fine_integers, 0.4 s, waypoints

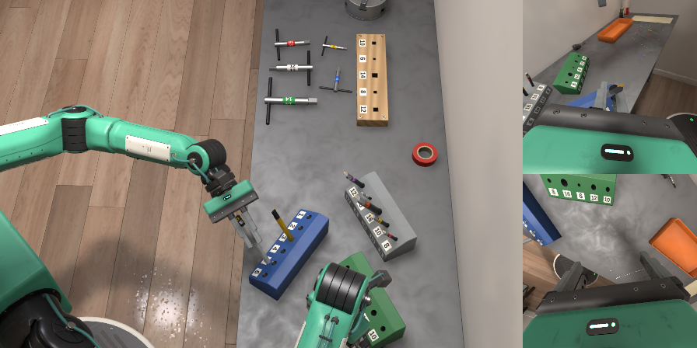R 490 -514 238, 0 0 -100, 0 -100 0, 110. L 528 -228 160, -15 -90 -42, -92 28 -27, 11. Camera 104 -824 1573, 33 42 -84, 75 -66 -4
49007,-51433,23831,-31404,-14,31,11000,52846,-22761,15981,11347,-18538,10524,1133

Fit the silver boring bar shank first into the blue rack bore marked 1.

49032,-51434,23798,-31412,-14,19,11000,62363,-22789,17527,11374,-18541,10532,0
